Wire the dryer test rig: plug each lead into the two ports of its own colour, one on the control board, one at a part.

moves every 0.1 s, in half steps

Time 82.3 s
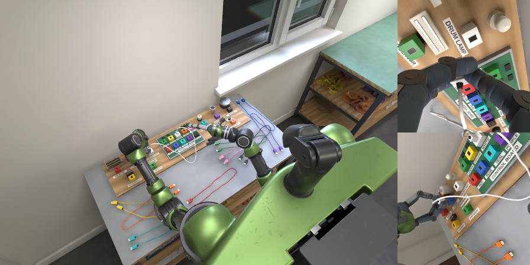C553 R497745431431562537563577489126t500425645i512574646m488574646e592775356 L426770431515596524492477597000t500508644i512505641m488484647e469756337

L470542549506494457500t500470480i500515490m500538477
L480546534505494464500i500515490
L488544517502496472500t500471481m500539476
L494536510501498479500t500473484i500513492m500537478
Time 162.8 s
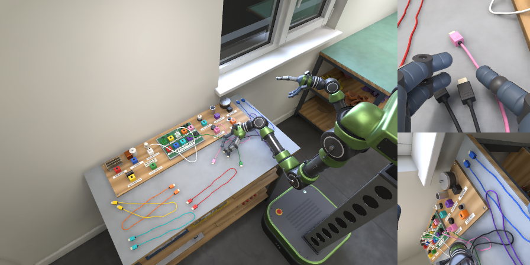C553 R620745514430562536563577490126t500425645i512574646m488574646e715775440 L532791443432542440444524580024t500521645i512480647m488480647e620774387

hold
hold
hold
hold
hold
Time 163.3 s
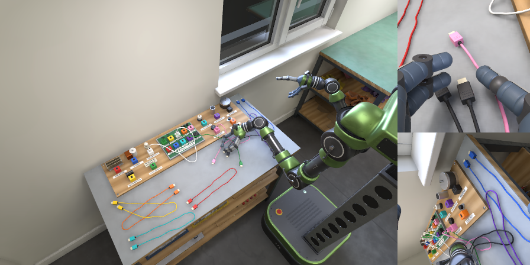C553 R620745514430562536563577490126t500425645i512574646m488574646e715775440 L532791443432542440444524580024t500521645i512480647m488480647e620774387

L506506504500498500500t500498499i500502499m500503499
L509514509500496500500t500488496i500510497m500511497
L509520509t500497499i500502499m500503499
L505522506502496499500t500487495i500511497m500511496
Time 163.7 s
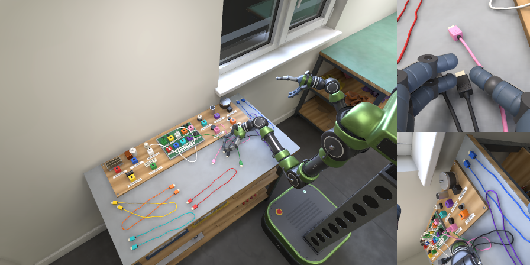C553 R620745515430562536563577490126t500425645i512574646m488574646e715775440 L533793444433542439443524579012t500515643i512485645m488486645e620774388

L503518501t500504503i500497502m500497502
L500514500t500496499i500504499m500504499
L498512501t500507503i500495502m500495502
L496508502t500505502
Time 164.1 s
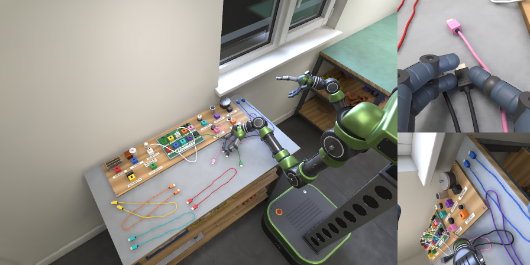C553 R620745514430562536563577490126t500425645i512574646m488574646e715775440 L533796445434543438442524578012t500515644i512486645m488485646e620774388

L495508503t500506503m500496502
L495506503m500497501
Lt500501501
L498502501
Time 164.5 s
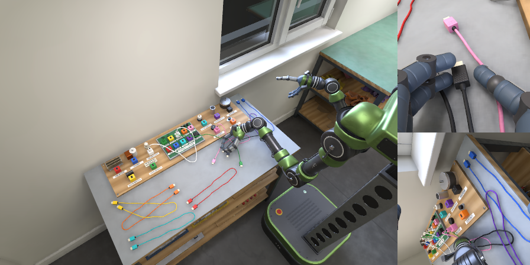C553 R620745515430562536563577490126t500425645i512574646m488574646e715775440 L532797445434543438442524578019t500519646i512484646m488482647e619774389

Lt500499499
Lt500493500i500504501m500505500
hold
Lt500495500i500505500m500506500
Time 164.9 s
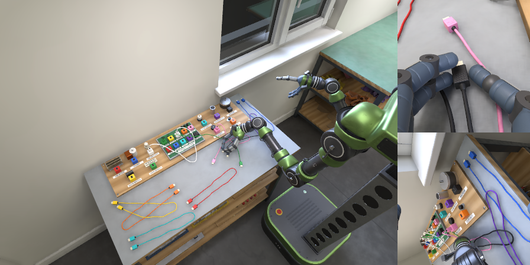C553 R620745514430562536563577490126t500425645i512574646m488574646e715775440 L532797445434543438442524578012t500513646i512486647m488482648e619774389

Lt500494499i500506499m500507499
Lt500494500i500506500m500508499
Lt500499500i500505500m500504499
Li500505500
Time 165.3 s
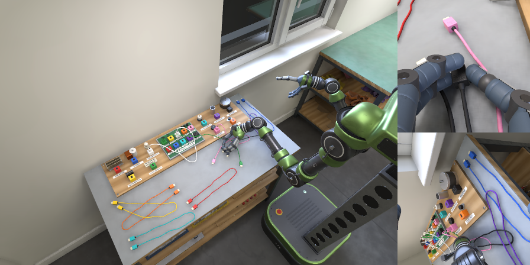C553 R620745514430562536563577490126t500425645i512574646m488574646e715775440 L532797445434543438442524578006t500511646i512492647m488483648e619774389

Li500506500
L501502497500500500500i500506500
Li500506499
Lt500483492i500510494m500516494
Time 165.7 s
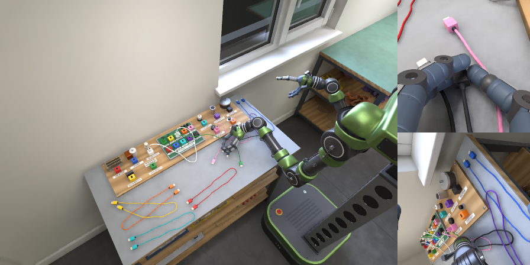C553 R620745514430562536563577490126t500425645i512574646m488574646e715775440 L532797445434543438442524578004t500512646i512499647m488483648e619774389

Lt500470482i500520487m500527487
Lt500462472i500526481m500536480
Lt500466474i500523483
Lt500467476i500521485
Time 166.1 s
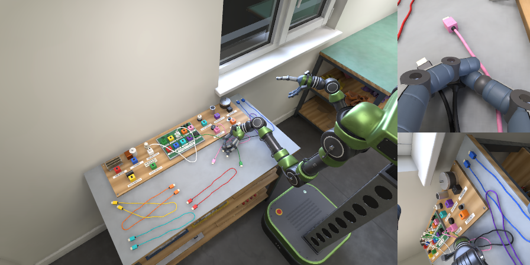C553 R620745515430562536563577490126t500425645i512574646m488574646e715775440 L532797445434543438442524578000t500504642i512507641m488481648e619774389

Lt500470478i500517488
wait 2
L501496497504502505500
L502490495511506508500
L504480494516510515500
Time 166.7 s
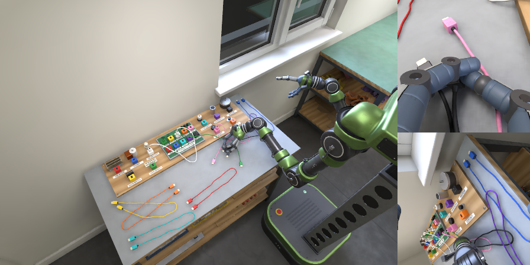C553 R620745515430562536563577490126t500425645i512574646m488574646e715775440 L532796445433543440443521579000t500504642i512507641m488481648e619774388

L506472493522512518500t500474483i500514491m500534483
L508464494526514523500t500479487i500510494m500530486
L508458494529516524500t500483492i500506497m500526490
L508454494529518524500t500487495i500503499m500522492
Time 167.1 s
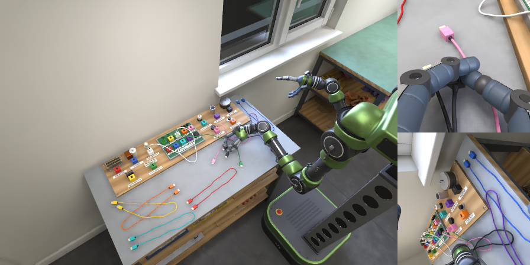C553 R620745514430562536563577490126t500425645i512574646m488574646e715775440 L533791445423542451448503585000t500504642i512506642m488481648e624775380

L507452492529518524500t500485493i500505497m500524491
L507450492529518524500t500486493i500505497m500522491
L507450492529520524500t500484491i500506496m500524490
L506452495529520524500t500485491
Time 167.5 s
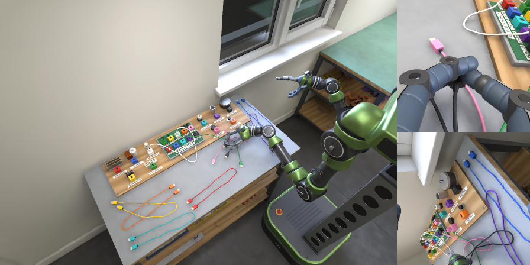C553 R620745514430562536563577490126t500425645i512574646m488574646e715775440 L534783444413538467458482589000t500504643i512505643m488480649e629775370

L505454496531520523500
L502456499530522521500t500487493i500505497m500523491
L498458501530522521500
L495460504529524519500
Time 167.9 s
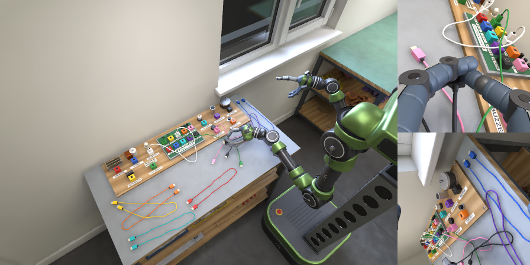C553 R620745514430562536563577490126t500425645i512574646m488574646e715775440 L534775444406531485473461588000t500504643i512505642m488480649e633775363

L493462508530526517500
L489466514528528513500
L486468518527532510500
L482470524523534507500
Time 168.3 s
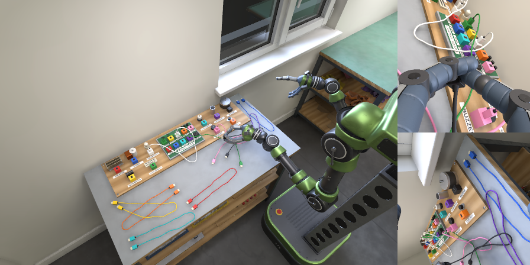C553 R620745514430562536563577490126t500425645i512574646m488574646e715775440 L532769447403524505490445583000t500504643i512505642m488480649e637774359

L482474526521536501500
L479476530516536497500
L479478530513536490500
L478478528508536483500
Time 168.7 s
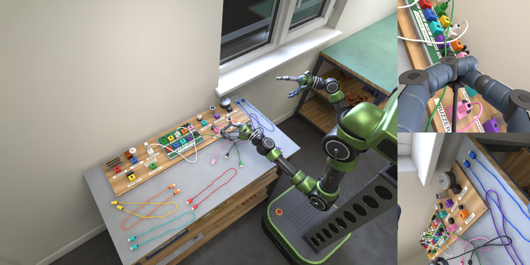C553 R620745514430562536563577490126t500425645i512574646m488574646e715775440 L528765453407523527507436577000t500504643i512505642m488480649e638774362

L479482525502534477500
L479490521497530470500
L480494518495528465500
L483494515493524461500
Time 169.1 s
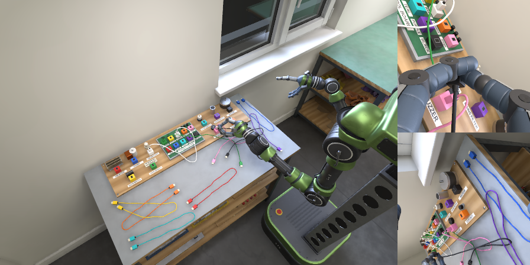C553 R620745514430562536563577490126t500425645i512574646m488574646e715775440 L525763458418536544511435575000t500504643i512505642m488480649e635775368

L485494511490522460500
L491496509490518460500t500485492i500507496m500524490
L493496508488516461500
L495496509487514459500t500487493i500505497m500523491
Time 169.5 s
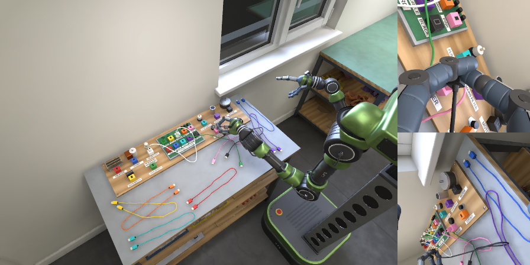C553 R620745514430562536563577490126t500425645i512574646m488574646e715775440 L523763460434556550506437578000t500504643i512505642m488480649e626775374

L496494506486514460500
L499494507486514460500t500485492i500507496m500524490
L501496506486514460500t500487493i500505497m500523491
L501496506483512459500t500485492i500507496m500524490
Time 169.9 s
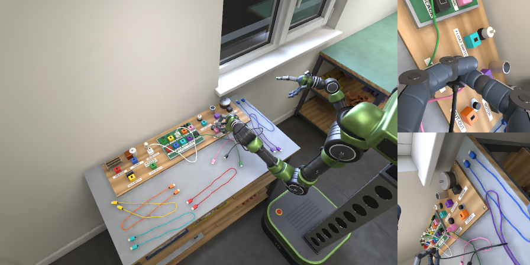C553 R620745514430562536563577490126t500425645i512574646m488574646e715775440 L523763461453573549498443582000t500504643i512505642m488480649e614774381

L502496504481512460500t500487493i500505497m500523491
L502496504481512460500
L502496504482512462500
L502498504482510462500t500485492i500507496m500524490
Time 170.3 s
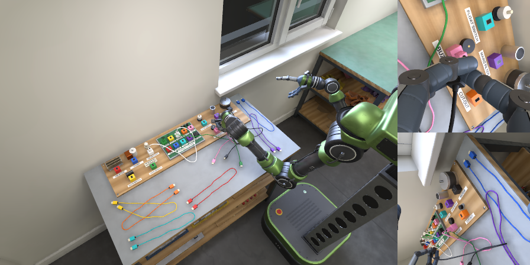C553 R620745514430562536563577490126t500425645i512574646m488574646e715775440 L523763462475587543492454588000t500504643i512505642m488480649e602771388

L502500504482510462500t500487493i500505497m500523491
L501500502481510460500
L502502504481510460500
L504504503481510460500
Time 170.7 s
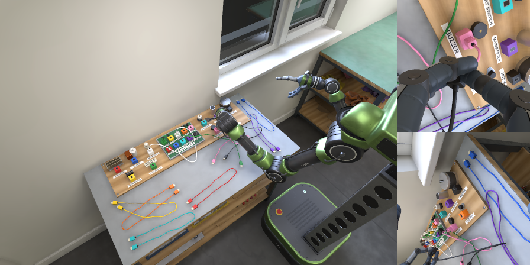C553 R620745514430562536563577490126t500425645i512574646m488574646e715775440 L524764463498594534488466593000t500504643i512505642m488480649e590766393

L504506503482510462500
L505506502482510462500
L505506502482510462500
L507504501484508466500
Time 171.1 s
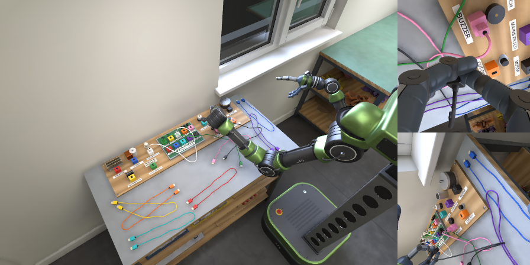C553 R620745514430562536563577490126t500425645i512574646m488574646e715775440 L525765463522595523488479597000t500504643i512505642m488480649e581760398

L507502501485508469500
L507500501489506476500
L507498501491506482500
L504498500
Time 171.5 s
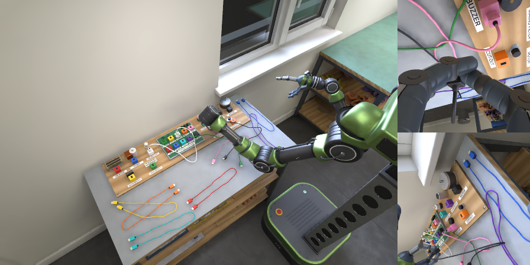C553 R620745514430562536563577490126t500425645i512574646m488574646e715775440 L526766463537591515489488599000t500504643i512505642m488480649e576756401

hold
L502498499499500498500
hold
hold
hold
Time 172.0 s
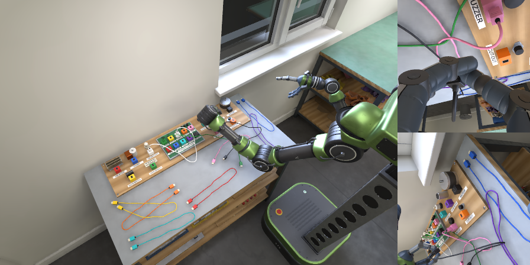C553 R620745514430562536563577490126t500425645i512574646m488574646e715775440 L526766463540591514489489599000t500504643i512505642m488480649e575755401

hold
B500504500
B500516500
B499531500
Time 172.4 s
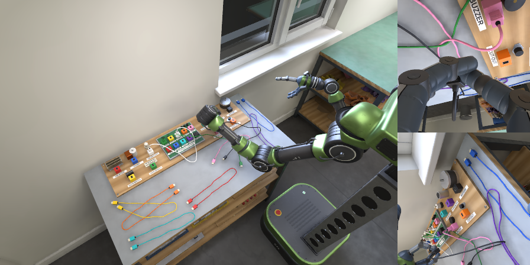C553 R618745513430562536563577489126t500425645i512574646m488574646e713775438 L524765462539591514489490599000t500504643i512505642m488480649e573755400

B499543501
B499549501
B499548501
B499539501
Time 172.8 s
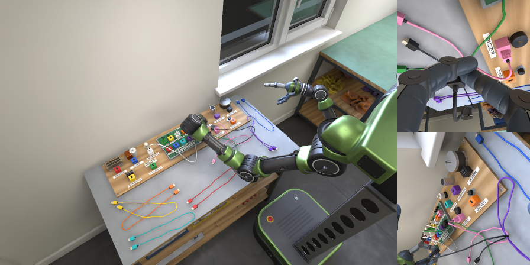C553 R599745500431562536563577490126t500425645i512574646m488574646e697775427 L505766448540591514489489599000t500504643i512505642m488480649e557755389

B500523501
hold
hold
hold
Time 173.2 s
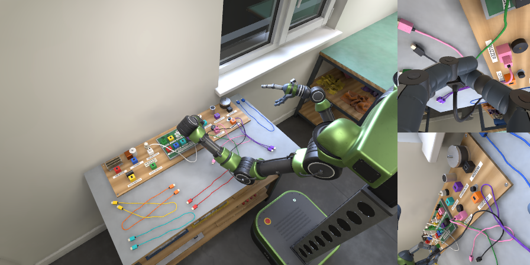C553 R597745499430562536563577490126t500425645i512574646m488574646e692775424 L504766447539591514489490599000t500504643i512505642m488480649e552755385

hold
hold
hold
hold
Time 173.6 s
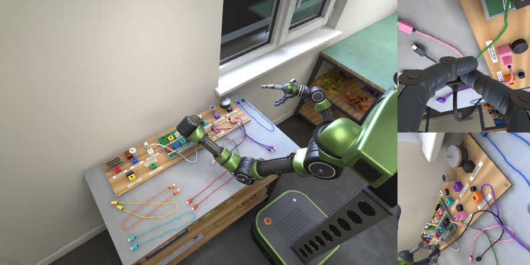C553 R596745498430562536563577490126t500425645i512574646m488574646e692775424 L503766446540591514489489599000t500504643i512505642m488480649e552755385

hold
hold
hold
hold
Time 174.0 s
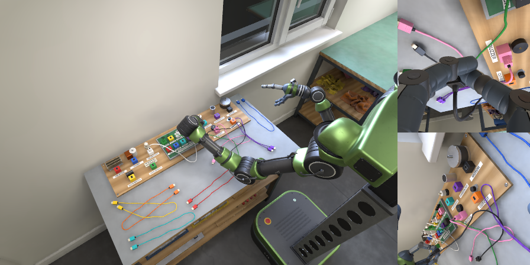C553 R597745498430562536563577490126t500425645i512574646m488574646e692775424 L503766447540591514489489599000t500504643i512505642m488480649e552755385

hold
hold
L494496512
L483496526
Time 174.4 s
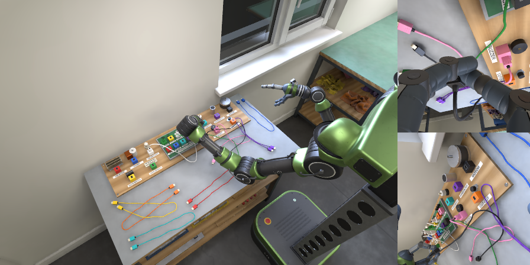C553 R597745498430562536563577490126t500425645i512574646m488574646e692775424 L503766448540591514489489599000t500504643i512505642m488480649e552755385

L470502543
L460512556
L456528565
L454540566501500502500t500485491i500507496m500524490
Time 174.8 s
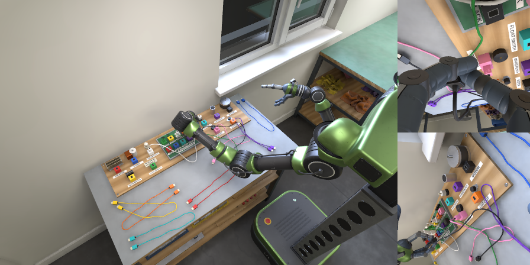C553 R596745498430562536563577490126t500425645i512574646m488574646e692775424 L496769457540591514489490599000t500504643i512505642m488480649e547749390

L458544560502498504500t500481489i500510494m500527488
L465540552t500478486i500512492m500530486
L476534538t500475483i500515490m500533484
L484528523501500502500t500472480i500517489m500536482
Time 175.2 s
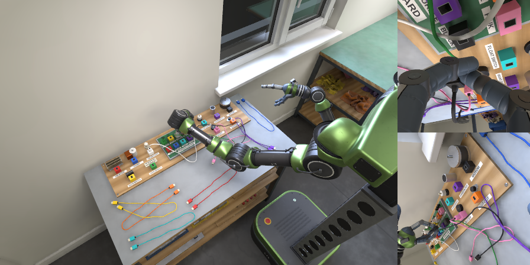C553 R597745498430562536563577490126t500425645i512574646m488574646e692775424 L490776466539591514489489599000t500503642i512506642m488480649e543742395

L494520510500500500500t500470478i500519487m500539479
Lt500474482i500515490m500536482
Lt500479487i500511494m500531486
Lt500484492i500507497m500527489
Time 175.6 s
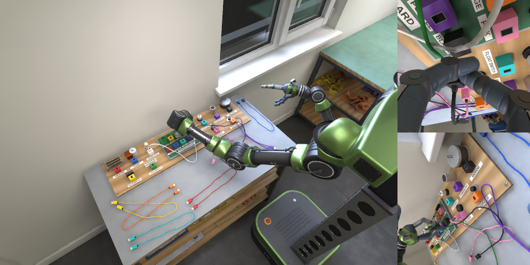C553 R597745498430562536563577490126t500425645i512574646m488574646e692775424 L489778467539591514489489599000t500503642i512506642m488480649e542741396

Lt500488494i500504498m500523491
hold
hold
L501506502495502494500
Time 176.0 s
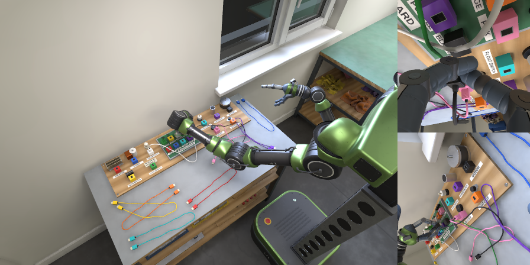C553 R597745498430562536563577490126t500425645i512574646m488574646e692775424 L489778467539591514489489599000t500504643i512505643m488480649e542741396

L498514505490504487500
L497522508487506482500
L497522508487506482500
L502518504t500485492i500507496m500524490
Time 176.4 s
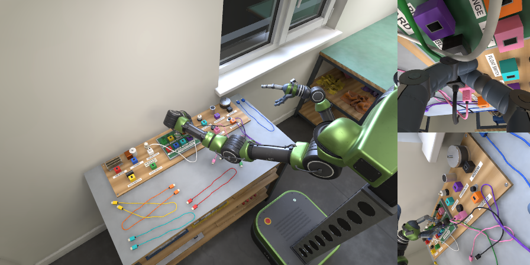C553 R596745498430562536563577490126t500425645i512574646m488574646e692775424 L488782468549587506491498600000t500504643i512505643m488480649e537732400

L503512501495502494500
L504510498i500506496
L504508498t500487493i500505497m500523491
L504510498
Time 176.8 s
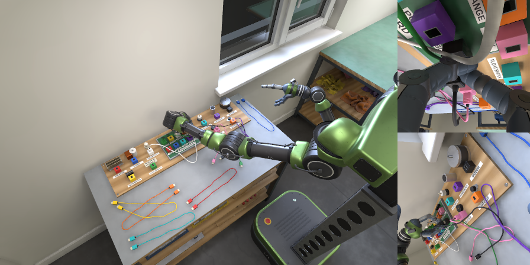C553 R597745498430562536563577490126t500425645i512574646m488574646e692775424 L488784468550586505492499600000t500504643i512505643m488480649e535728401

L503508501501500502500
Lt500485492i500507496m500524490
L504506500t500482489i500510494m500528488
Lt500478486i500512492m500531486
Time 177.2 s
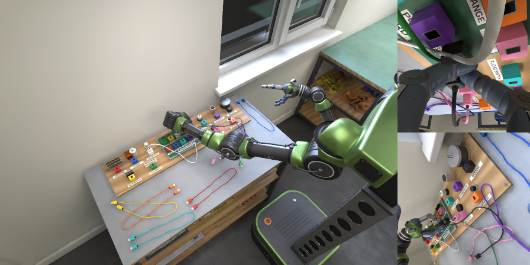C553 R597745498430562536563577490126t500425645i512574646m488574646e692775424 L488784468550586505492499600000t500503642i512505642m488480649e535727401

Lt500476484i500515491m500534484
Lt500473481i500517489m500536482
Lt500471478i500519487m500539479
L502506499
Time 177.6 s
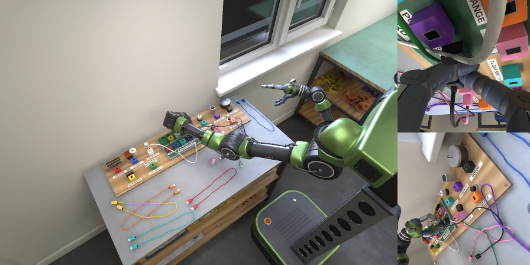C553 R597745498430562536563577490126t500425645i512574646m488574646e692775424 L488784468550586505492499600000t500503641i512506642m488480649e535728401

L502510499502500499500
L504512498499500503500
L506512499494500510500
L508510503488500517500
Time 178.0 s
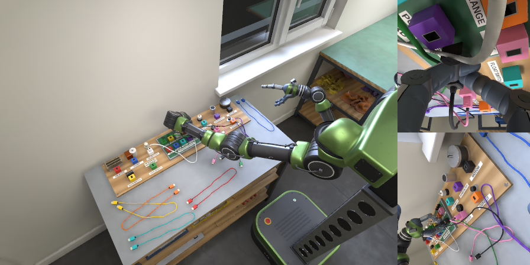C553 R597745498430562536563577490126t500425645i512574646m488574646e692775424 L488785468548588504492500600000t500502641i512507641m488480649e535728402

L508512503485500520500
L507512501489500519500
L506514499495500509500
L503516496504500498500
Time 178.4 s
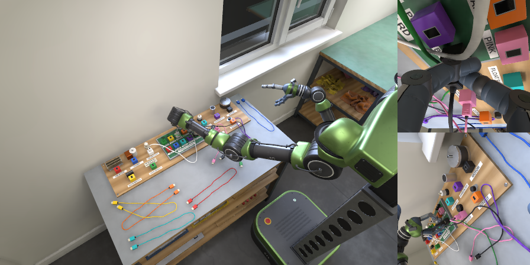C553 R597745498430562536563577490126t500425645i512574646m488574646e692775424 L489785468540591499492505600000t500502641i512508641m488479648e539732403

L497518495510500484500
L497518493515500480500
L497516493514498478500
L497510495511498486500
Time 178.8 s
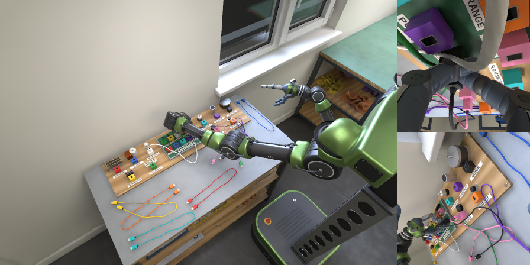C553 R597745498430562536563577490126t500425645i512574646m488574646e692775424 L488786468551586505492499600000t500502641i512508641m488479648e535727402

L500510496505498496500
L503512496497500508500
L506512499489500519500
L508512503482500526500
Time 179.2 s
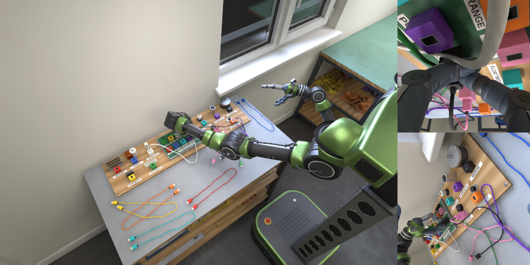C553 R597745498430562536563577490126t500425645i512574646m488574646e692775424 L489786468547588503492501600000t500502640i512508641m488479648e535728402

L510514502481500529500
L509516500486500522500
L506518499495500509500
L503518496503500496500
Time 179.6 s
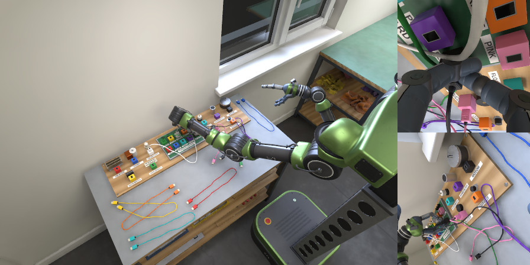C553 R597745498430562536563577490126t500425645i512574646m488574646e692775424 L489786468538593497491507599000t500501640i512508640m488479648e540733403

L502520495508500489500
L499518494509500487500
hold
hold
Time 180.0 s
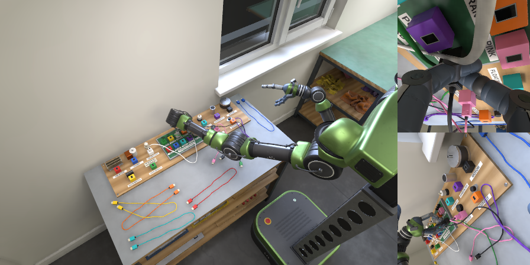C553 R597745498430562536563577490126t500425645i512574646m488574646e692775424 L489786468544590500492504600000t500501640i512508640m488479648e537730403

hold
hold
L503510496
L503504496t500474481i500515489m500537481
L503502496t500483489i500506495m500531486
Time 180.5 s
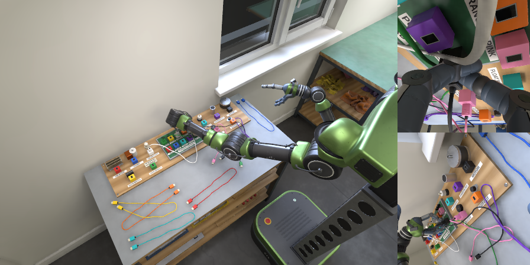C553 R597745498430562536563577490126t500425645i512574646m488574646e692775424 L489786468544590500492504600000t500501640i512508640m488479648e537730402

Lt500503500i500487503m500515494
Lt500518505i500475506m500502498
Lt500520505i500474506m500501498
L501502497t500517505
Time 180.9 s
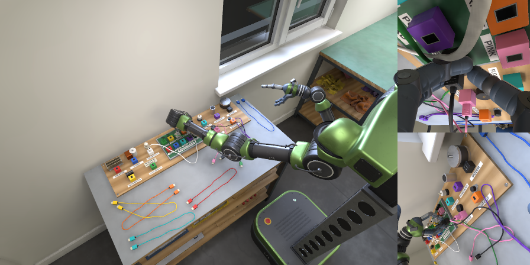C553 R597745498430562536563577490126t500425645i512574646m488574646e692775424 L488786468543590501492503600012t500516644i512498641m488477648e538731402

Li500478506
Li500478507m500505498
Li500476507m500506498
Li500473508m500507498
Li500471508m500508497
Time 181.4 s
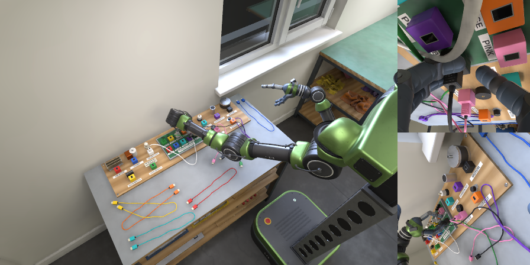C553 R597745498430562536563577490126t500425645i512574646m488574646e692775424 L488786468543590501492503600020t500521645i512493641m488476648e538731402

L505506491i500469508
Li500467508m500509497
L506506488i500465508m500510497
L506502493i500485503m500508498
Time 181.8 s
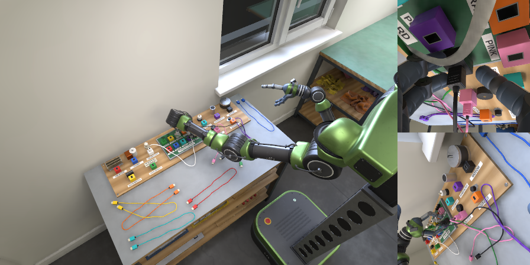C553 R597745498430562536563577490126t500425645i512574646m488574646e692775424 L489786468543590501492503600027t500521645i512473648m488480646e538732402

L504500489i500489502
L504498489i500493501
L503494492i500506499
L504492494i500514498m500502500
